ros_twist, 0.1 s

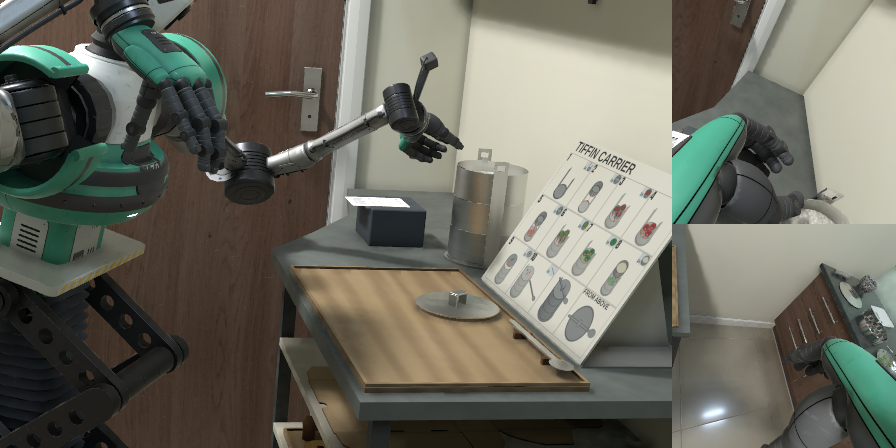R 327 -335 311, -1 0 -100, 98 -18 -1, 96, tips 15 -12 123, 21 106 124, 4 106 125, -13 107 122, -28 104 102. L 462 618 210, 66 61 -44, 71 -69 10, 28, tips 15 -25 125, 21 -68 125, 4 -68 125, -12 -69 121, -28 -71 109. Base. Camera 838 -1458 535, -26 94 -23, 95 29 8

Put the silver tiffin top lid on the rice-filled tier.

right_twist: {linear: {x: 0.000, y: 0.000, z: 0.000}, angular: {x: 0.00, y: 0.00, z: 0.00}}
right_gripper: {position: 0.096}
right_thumb: {thumb_x: 0.000, thumb_y: 0.000, thumb_z: 0.000}
right_index: {index_x: 0.000, index_y: 0.000, index_z: 0.000}
right_middle: {middle_x: 0.000, middle_y: 0.000, middle_z: 0.000}
right_ring: {ring_x: 0.000, ring_y: 0.000, ring_z: 0.000}
right_little: {little_x: 0.000, little_y: 0.000, little_z: 0.000}
left_twist: {linear: {x: 0.000, y: 0.000, z: 0.000}, angular: {x: 0.00, y: 0.00, z: 0.00}}
left_gripper: {position: 0.031}
left_thumb: {thumb_x: -0.003, thumb_y: 0.050, thumb_z: 0.013}
left_index: {index_x: -0.005, index_y: -0.055, index_z: 0.010}
left_middle: {middle_x: 0.005, middle_y: 0.046, middle_z: -0.020}
left_ring: {ring_x: 0.000, ring_y: 0.029, ring_z: -0.010}
left_little: {little_x: 0.000, little_y: 0.009, little_z: 0.000}
cmd_vel: {linear: {x: 0.000, y: 0.000}, angular: {z: 0.00}}
